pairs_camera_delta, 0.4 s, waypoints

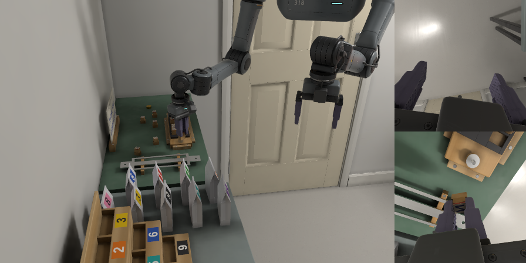R -59 1 1391, 2 88 48, 75 -33 58, 17. L 346 -31 1034, 2 87 49, -95 -13 27, 94. Base. Camera 773, -2 -87 -48

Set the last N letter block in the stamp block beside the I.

R: position x=+4 y=-42 z=+74 rotation rx=+1.1 ry=+25.5 rz=+13.9 grip=-8 | L: position x=+0 y=+0 z=+0 rotation rx=-0.1 ry=+0.0 rz=+0.0 | base forward=+0 left=+0 turn_left=+0.0
